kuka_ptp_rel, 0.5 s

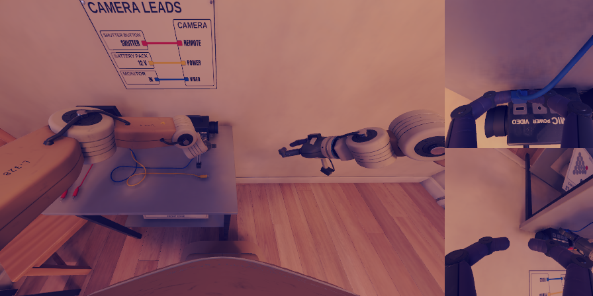R joints 66 62 -65 129 -56 -31 19, 450 -233 154, 61 35 -71, -50 86 0, 24, tips 0 -21 130, 0 20 131. L joints 82 4 -109 71 -49 -41 61, 565 88 26, 65 0 -76, 0 100 0, 15, tips 0 17 129, 0 -15 130. Torso joints 429. Base. Head 0 50. Camera 106 -2 564, 64 0 -77, 0 -100 0

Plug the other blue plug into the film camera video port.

R: PTP_REL {A1 -0.02, A2 0.01, A3 0.01, A4 -0.04, A5 0.04, A6 0.03, A7 -0.05}
R: GRIP(24.7)
L: PTP_REL {A1 0.17, A2 -1.65, A3 0.50, A4 -5.39, A5 0.61, A6 3.19, A7 -2.57}
L: GRIP(0.3)
